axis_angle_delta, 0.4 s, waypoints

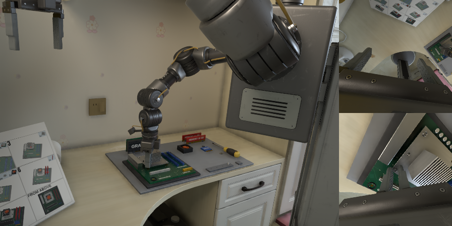R 508 -184 812, 0 -1 -100, 26 -96 1, 13. L 556 309 1307, 0 0 -100, 0 -100 0, 110. Base. Camera 9 787 1351, 38 -88 -27, -91 -41 7

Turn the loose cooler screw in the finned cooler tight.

right position: 0.0 0.0 0.0; rotation: 0.00 0.01 1.00 55.7
left position: 0.0 0.0 0.0
base: 0.0 0.0 0.0
